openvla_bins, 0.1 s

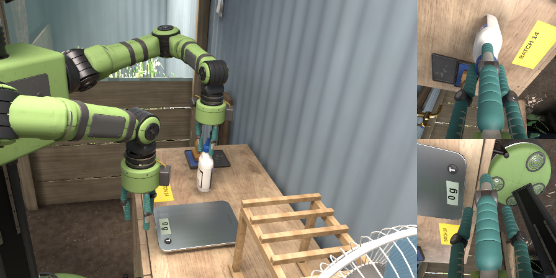R -154 177 816, -7 89 45, -52 35 -78, 50. L -3 26 1047, -8 89 46, -51 36 -78, 29. Camera 643, 7 -89 -46

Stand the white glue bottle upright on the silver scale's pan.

128 128 128 128 128 128 126 128 125 116 128 128 128 63
